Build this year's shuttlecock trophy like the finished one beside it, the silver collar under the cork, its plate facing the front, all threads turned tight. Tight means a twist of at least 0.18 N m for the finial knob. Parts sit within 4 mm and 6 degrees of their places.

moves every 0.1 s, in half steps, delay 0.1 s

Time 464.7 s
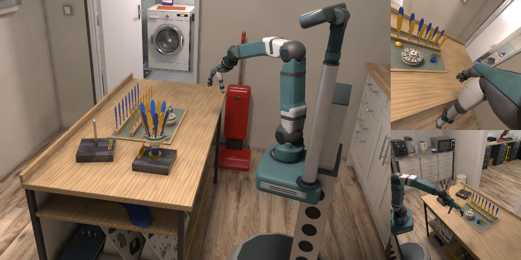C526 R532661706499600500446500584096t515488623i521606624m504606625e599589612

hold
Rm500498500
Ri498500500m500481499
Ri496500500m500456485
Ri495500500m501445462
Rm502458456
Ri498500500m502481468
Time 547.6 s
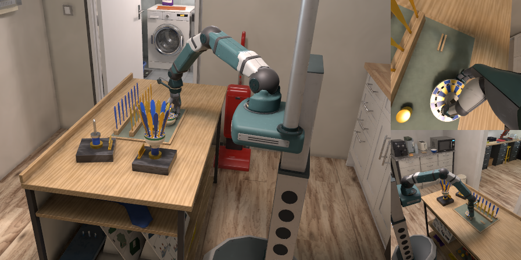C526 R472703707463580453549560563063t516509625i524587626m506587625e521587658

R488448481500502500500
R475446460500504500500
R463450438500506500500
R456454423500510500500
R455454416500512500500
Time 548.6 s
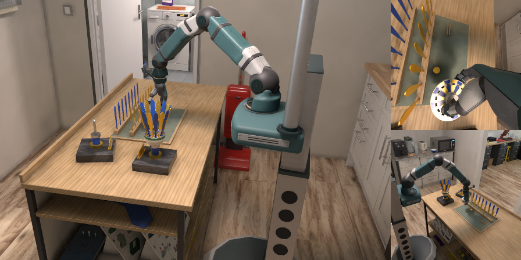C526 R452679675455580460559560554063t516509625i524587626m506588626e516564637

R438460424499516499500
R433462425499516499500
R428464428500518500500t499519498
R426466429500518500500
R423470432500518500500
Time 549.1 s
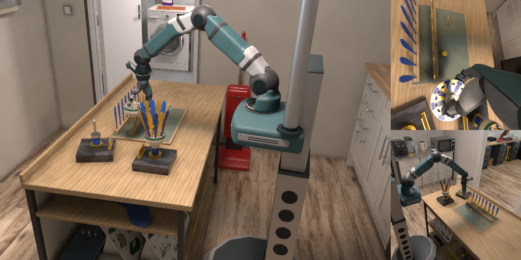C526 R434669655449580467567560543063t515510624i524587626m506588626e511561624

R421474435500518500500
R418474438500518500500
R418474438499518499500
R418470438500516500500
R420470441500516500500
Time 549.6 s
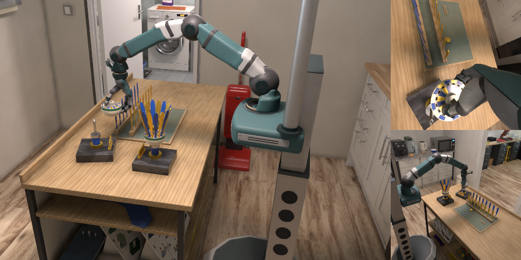C526 R412662638446581476574559531063t515510624i524587626m506588626e501569615

R430474448500514500500
R444484457500510500500
R464504474501506501500
R485520490
R497518500t502519498i499489499
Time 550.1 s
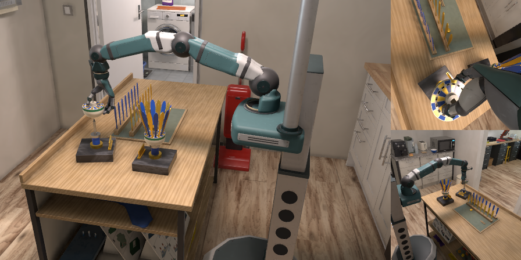C526 R398659627444581481577559524063t515510624i524587626m506588626e492584609

hold
hold
R500498500500500500500
hold
hold
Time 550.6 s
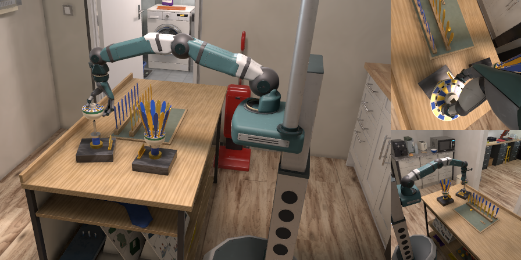C526 R397661627444581481577559524063t516510624i524587625m506588626e491585609

hold
R503500500
R500506500499498499500
R500508500500496497500
R500510500499496499500
R501508501
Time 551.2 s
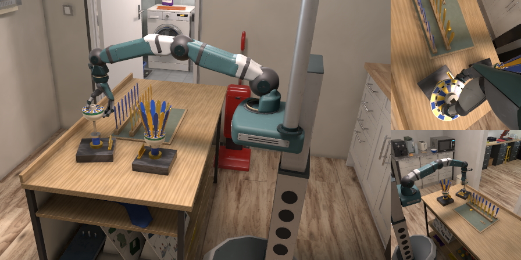C526 R397662627445581480577558525063t516510624i524587625m506588626e491587609

R501508501500498500500
R500508500
R500508500
R500508500t499519499m500487498
R500508500
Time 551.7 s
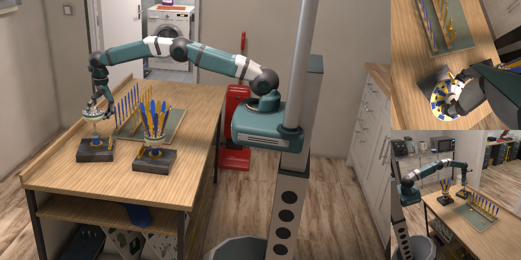C526 R397665627446582479577558526063t516510624i524587625m506588626e490589610

hold
hold
R503498500
hold
hold
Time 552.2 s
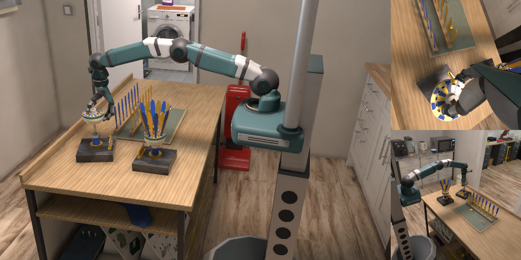C526 R397667627446582480577558526063t515509625i524587625m506588626e490589610

R500510500500498500500
R500524500500496500500
R500534503500496500500t501520498
R500538503500494500500
R501538501500494500500
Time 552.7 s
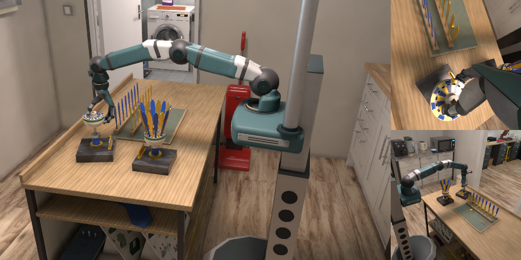C526 R397671627446582478577558528063t515509625i524587625m506588626e489592610

R501536501500494500500
R500530500
R501522501500496500500
R501512501
hold
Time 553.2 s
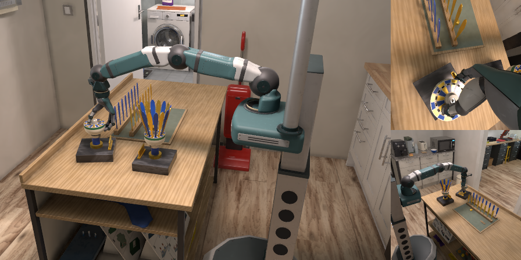C526 R397680627448582476575558531063t516510625i524587625m506588626e488597610

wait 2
R500500500t500510500i500494500m500494499
Rt500501500i500501500m500500501
Rt500498500i500502500m500502500
Rt500496500i500504500m500504500
Rt500489500i500510500m500510499
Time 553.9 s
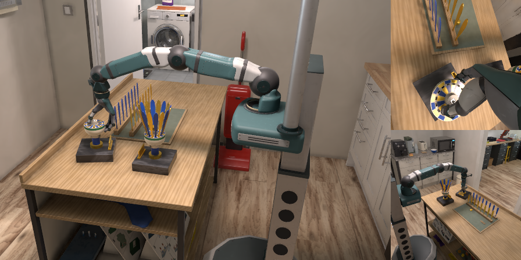C526 R397680627448582475575558531067t516507625i524589625m506589626e488597610

Rt500485499i500510500m500511499
Rt500490500m500507500
Rt500496500i500502500
R503500500
R504500501m500499500
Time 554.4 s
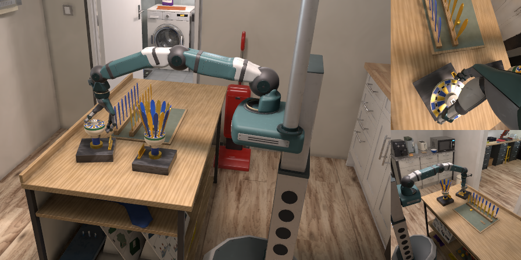C526 R397681627448582475575558531091t515494625i524599625m506600626e488597610

R506500503
R506498503
R507498502
R507500502500502500500
R506494503
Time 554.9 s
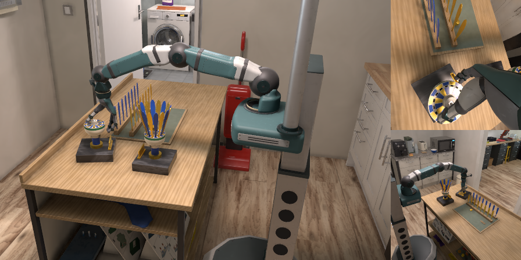C526 R399680628448582475575558531090t515494625i524599625m506599625e489595611

R503478503
R500462500
R500448500
R500440500
R500442500
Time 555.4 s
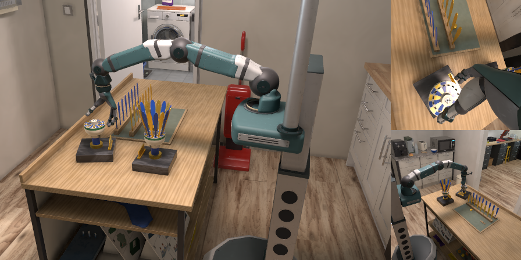C526 R399672628447582476575558531090t515494625i524599625m506599625e490590611

R500456500
R500480500
hold
R500500500
hold
R507496504500496500500
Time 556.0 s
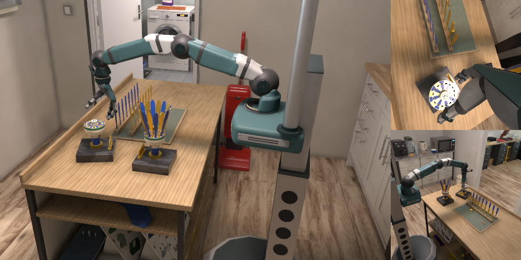C526 R399664628448582476576558531090t515494625i524599625m506599625e491586610

R517494514500492503500
R529498525501486507500t500511500i500488500m500488500
R540508530501478510500
R549520536503470511500t500510500i500489500m500488500
R556526538505466511500t499509500i500489500m500488500
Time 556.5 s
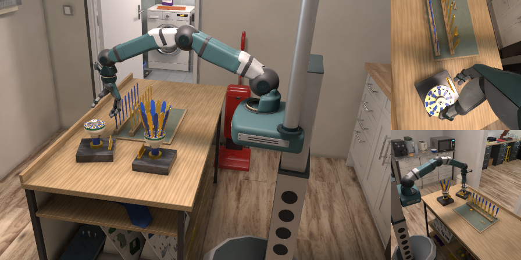C526 R405664632447579471569561539073t516502625i524590626m506590626e496576612

R561526544505464511500t499510500i500489500m501488500
R563524548508464511500t500509500i500489500m501488500
R560524551510464510500t500508500i500495500m500495500
R558522552511466512500t500504500m500499500
R554524553513466510500t500504499i500496499m500496499
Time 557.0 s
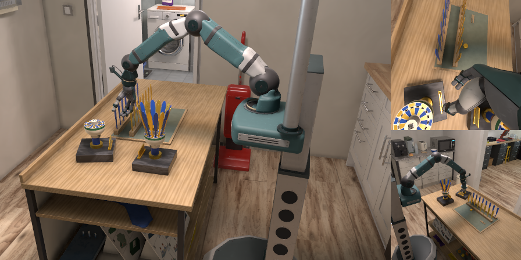C526 R421671644450576459546563562045t515515625i524575626m507574626e505564618

R550524555514466509500i500497500m500498500
R544524555517466509500t500505499i500497499m500497499
R540526556517466509500t501513498i499494499m500494498
R537526556518466507500t500503500i500498500m500499500
R533528557520468506500t501507499i500496500m500497500
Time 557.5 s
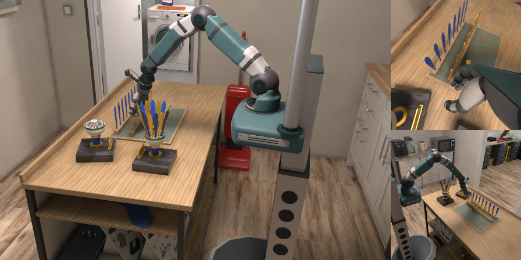C526 R434678657457578455518556581033t515523624i524571625m507570624e511561625

R527528557523468506500t499495501i501503501m500504501
R524528557523468506500
R522528557524470505500
R519530557524472502500
R515528555525472503500t500499500
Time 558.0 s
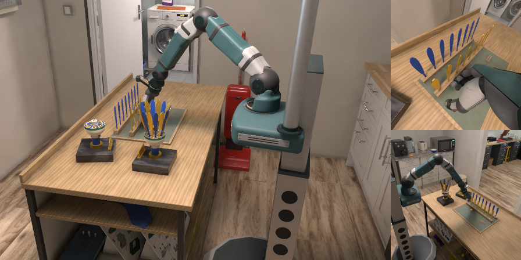C526 R441685672466585460489538592035t515522624i524571626m507572625e513565633

R513528554527472502500
R512526553527472502500
R510524548528472501500
R508522545528474501500
R505524540527476499500
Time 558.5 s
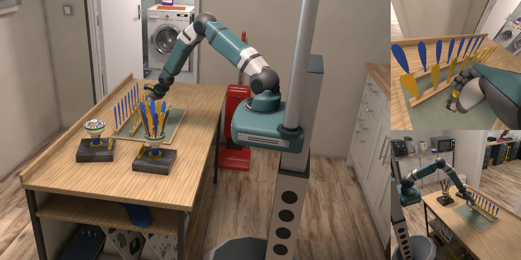C526 R444693687474593474464516592036t515522624i524572626m507572625e513571640

R504530530521480499500
R504540518514488500500
R501536510508494500500
hold
R501504501
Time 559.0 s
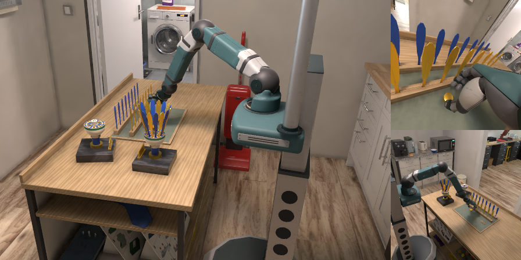C526 R445701694478597487451501587036t515522624i524572626m507572625e512579645

hold
hold
R499514499
R497526500
R499530501
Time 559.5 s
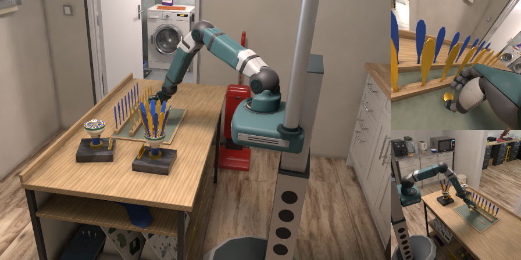C526 R445703694478597487451500587036t515522624i524572626m507572625e511580645

R499522501
R501520499
R501518499
R500512500
hold
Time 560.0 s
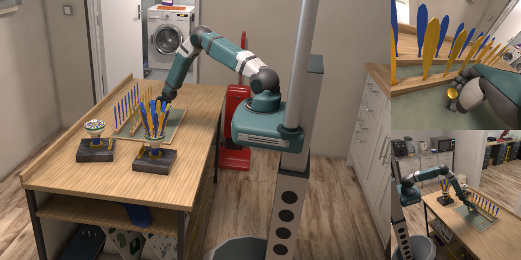C526 R445709694478597487451500587036t515522624i524572626m507572625e510585647

hold
Rt500505501i500494500m500496501
Rt500505500m500496500
Rt500505500i500494500m500495500
Rt500506500i500494500m500495500
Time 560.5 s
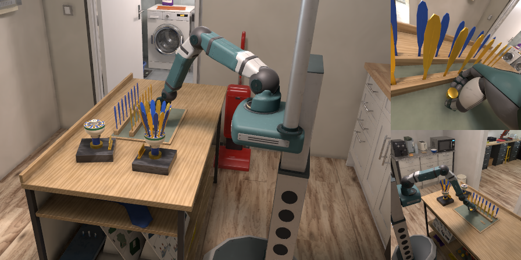C526 R445710694478597487451500587029t515525625i524568626m507570625e510586647

Ri500494500m500495500
Rt500505500i500494500m500495500
Rt500499499i499499499m500495500
Rt501505499i499496499m500499500
Rt501510497i499495498m500498498
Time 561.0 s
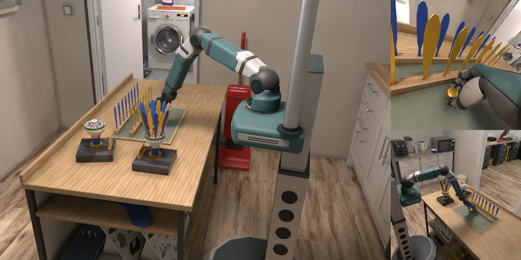C526 R445710694478597487451500587021t515527625i525563626m507564626e510586647

Rt501515496i499493498m499497498
Rt501513497
hold
hold
R500482500
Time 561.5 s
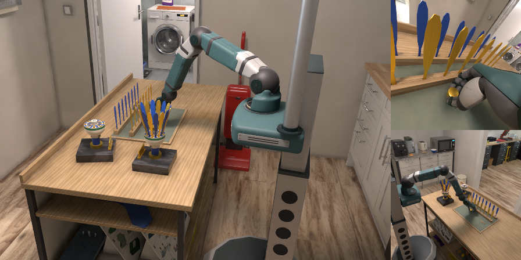C526 R445710694478597487451500587019t514529624i524562626m506564625e510586647

R500462497
R497450483501496501500
R494448462501494501500
R493450438501490501500
R492450419501488501500
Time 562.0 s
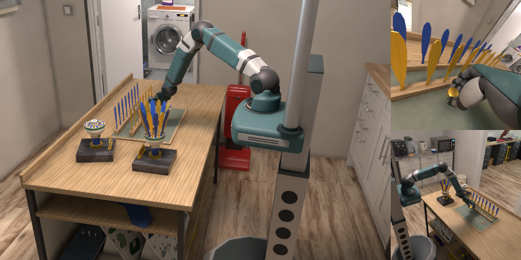C526 R445701690477597487449499586019t514529624i524562626m506564625e511577643

R492450411500488503500
R490450409500486503500
R485450412500486503500
R476448412500484503500
R462450417500484500500
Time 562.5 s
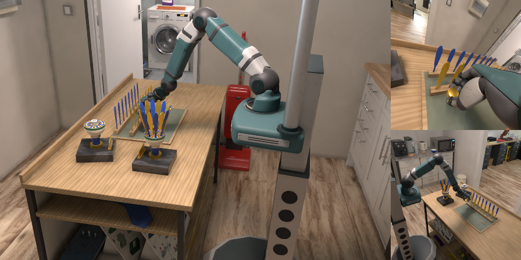C526 R442687668476596486439497579019t514529624i524562626m506564625e513563631

R448454423499482499500
R433460431499484499500
R422464436499484499500
R418470440499484499500
R416472442499484499500
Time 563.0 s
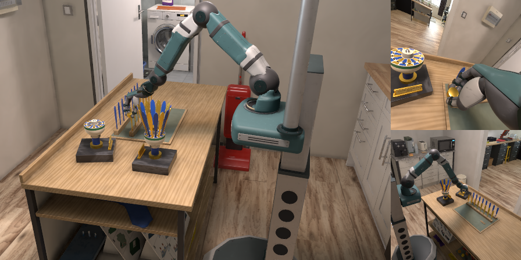C526 R428676649479596482428498569019t514529624i524562626m506564625e512558620

R415470443499486499500
R418468443499486499500
R420466443500486497500
R423464446500488497500
R433472453500490500500
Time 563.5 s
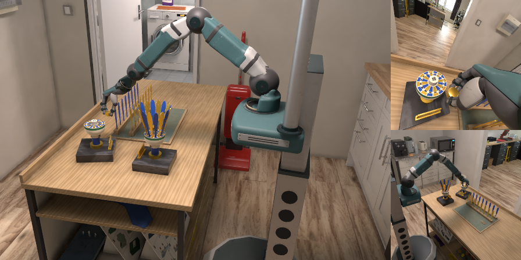C526 R406668635485596479419500558019t514529624i524562626m506564625e505562613

R444484462500492500500
R466506477
R486522491500498500500
R497518497
hold
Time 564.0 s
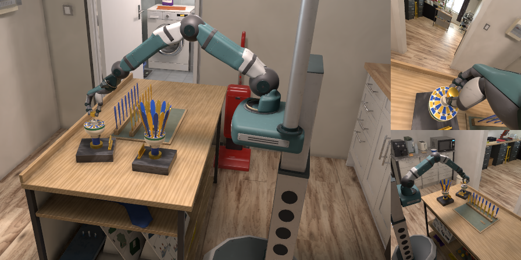C526 R394666627487597478415501553019t514529624i524562626m506564625e500568610

R501500499
hold
hold
R501504499
R503508497500498500500
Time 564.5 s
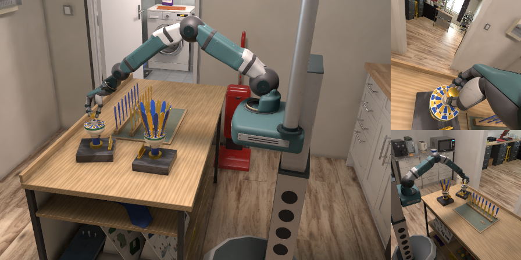C526 R394667626487597478415501553019t514529624i524562626m506564625e499569610

R501508499
R500508500
R500508500
R500508500
R500504500500500500500
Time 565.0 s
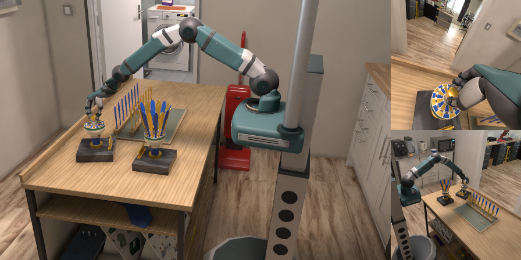C526 R394669626487597478415501552019t514529624i524562626m506564625e499570610

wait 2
R500498500
R500492500
R500486500
R500482500
hold
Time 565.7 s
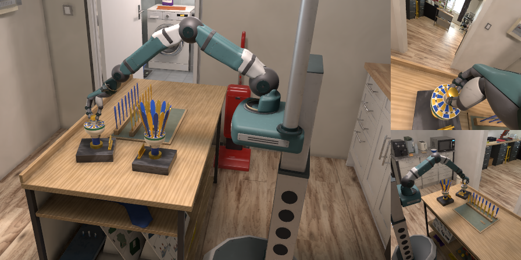C526 R394669626488597478415501552019t514529624i524562626m506564625e499570610

hold
Rt502509497m501496498
Rt502508498i499494498
Rm500497499
hold
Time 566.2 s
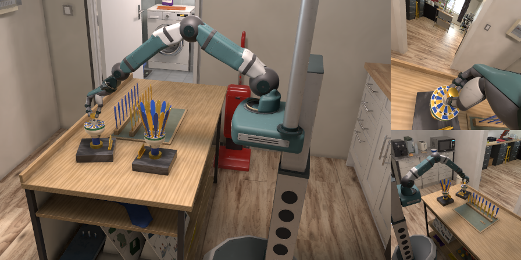C526 R394667626487597478415501552019t514529624i524562626m507564625e500569609

R500502500501498499500i498495499
R500506500503496497500
R500508500503496497500
R500508500
R500508500
